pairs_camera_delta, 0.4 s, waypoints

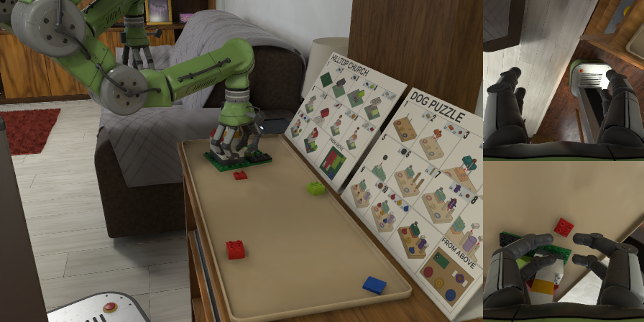R -11 -14 1166, 0 92 40, -71 28 -65, 26, tips 19 -21 131, 18 21 130, -18 21 131, -18 -21 131. L -332 -281 1454, 0 91 41, 56 34 -75, 126, tips 18 74 147, 18 -74 147, -18 -74 147, -18 74 147. Base. Camera 523, 0 -91 -41

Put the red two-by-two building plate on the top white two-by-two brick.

R: position x=+7 y=+57 z=+14 rotation rx=+0.2 ry=-11.7 rz=-5.3 grip=+1 thumb thumb_x=+0 thumb_y=+0 thumb_z=+0 index index_x=+0 index_y=+0 index_z=+1 middle middle_x=+0 middle_y=+0 middle_z=+1 ring ring_x=+0 ring_y=+0 ring_z=+1 | L: position x=+0 y=+0 z=+0 | base forward=+0 left=+0 turn_left=+0.0
